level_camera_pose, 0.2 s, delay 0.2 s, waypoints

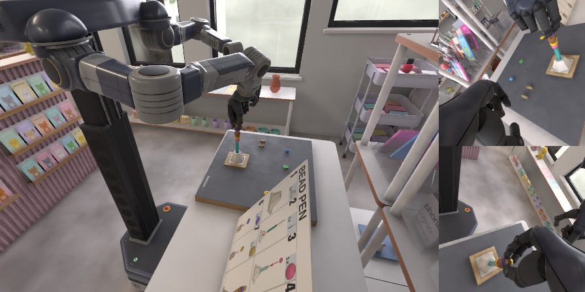R 48 387 677, 6 98 -17, -33 18 93, 8, tips 14 35 124, 24 59 125, 6 59 125, -10 42 60, -22 40 54. L 106 411 883, 0 100 0, -62 0 79, 18, tips 17 -24 106, 17 -70 108, 6 -43 74, -10 -40 66, -22 -39 60. Base. Camera 577, -2 58 82, 100 4 0
R512597419506598483467518593008t500500500i500500500m500500500r500500500l500500500 L526603471500600500438500579018t500500500i500500500m500500500r500500500l500500500 B500500500

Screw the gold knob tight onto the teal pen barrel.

R512597419492598485546517587000t501505499i499497500m500497498l500500501 L526603471500600500438500579017t500499500m500500499r500500499 B500501500
